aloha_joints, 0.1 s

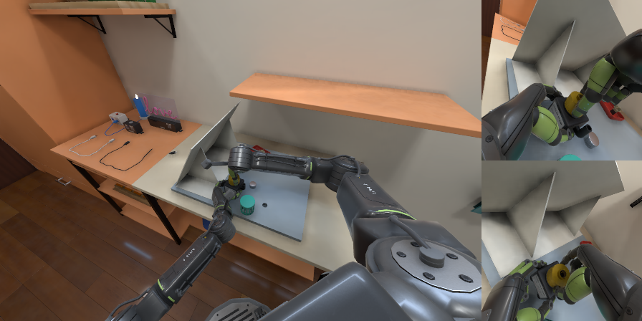R joints 60 44 -70 109 33 -88 79, 518 -200 101, 0 0 -100, 95 -33 0, 24, tips 10 20 124, 17 73 125, 6 45 63, -10 43 56, -22 42 51. L joints 28 -3 -65 81 -35 -51 139, 508 -187 56, 45 -79 -42, -87 -50 1, 60, tips 14 -11 124, 24 -86 125, 6 -86 126, -10 -43 56, -22 -42 51. Torso joints 433. Base. Head -25 42. Camera 99 -37 608, 67 -31 -67, -42 -91 0
[0.482, -0.055, -1.134, 1.417, -0.606, -0.890, 2.431, 0.63, 0.014, -0.011, 0.124, 0.024, -0.086, 0.125, 0.006, -0.086, 0.126, -0.010, -0.043, 0.056, -0.022, -0.042, 0.051, 1.044, 0.763, -1.214, 1.909, 0.574, -1.541, 1.371, 0.25, 0.010, 0.020, 0.124, 0.017, 0.073, 0.125, 0.006, 0.045, 0.063, -0.010, 0.043, 0.056, -0.022, 0.042, 0.051, 0.433, 0.000, 0.000, 0.000, -0.432, 0.736]

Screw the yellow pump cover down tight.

[0.478, -0.064, -1.132, 1.413, -0.621, -0.903, 2.438, 0.48, 0.020, -0.057, 0.110, 0.021, -0.061, 0.121, 0.006, -0.061, 0.119, -0.011, -0.043, 0.056, -0.022, -0.042, 0.051, 1.046, 0.751, -1.212, 1.903, 0.570, -1.566, 1.396, 0.12, 0.010, 0.019, 0.124, 0.017, 0.075, 0.125, 0.007, 0.045, 0.063, -0.010, 0.044, 0.056, -0.022, 0.042, 0.050, 0.433, 0.000, 0.000, 0.000, -0.431, 0.736]
